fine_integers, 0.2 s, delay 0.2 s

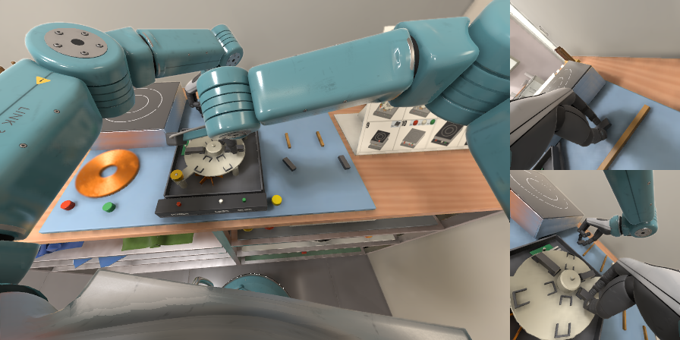R 455 100 76, 5 1 -100, 98 18 5, 2, tips 15 34 124, 16 58 126, 7 45 63. L 647 247 28, 0 0 -100, -1 -100 0, 3, tips 15 -34 125, 15 -61 126, 6 -43 74. Base. Camera 168 9 391, 57 7 -82, 13 -99 0
45453,9966,7571,19828,23899,638,200,1518,3445,12415,1569,5812,12608,680,4477,6300,64669,24680,2755,31409,-212,21,273,1510,-3432,12523,1538,-6064,12595,585,-4345,7392,0,0,0

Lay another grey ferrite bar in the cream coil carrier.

45621,10096,7525,20060,24177,42,43,1631,4603,12112,1785,4514,12173,676,4474,6282,64645,24702,2679,31411,-213,10,0,1619,-4731,11983,1754,-4908,12140,584,-4347,7095,-3,-1,0
